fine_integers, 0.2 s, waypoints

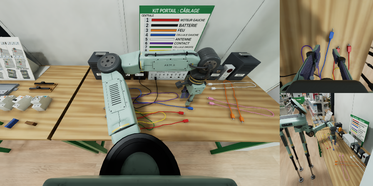R 545 -263 79, 1 -8 -100, -100 -4 0, 38. Base. Head 0 50. Camera 233 0 510, 64 0 -77, 0 -100 0
54490,-26328,7870,22212,-21415,932,3793,0,0,0,9,8785

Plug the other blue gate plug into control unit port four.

53492,-28829,6370,20696,-22747,965,3793,-38,-27,0,-41,8748
